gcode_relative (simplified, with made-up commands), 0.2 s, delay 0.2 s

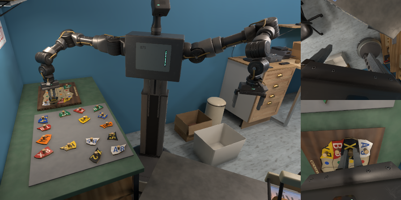R 174 -706 63, 0 0 -100, 71 -70 -1, 15. L 359 522 257, 0 0 -100, 0 -100 0, 110. Base. Camera 1286 155 718, -88 -12 -46, -16 99 4

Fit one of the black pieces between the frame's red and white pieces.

T1 G91 G1 X0.4 Y-0.2 Z-3.6 A-0.2 B-0.4 C0.3 S9.6
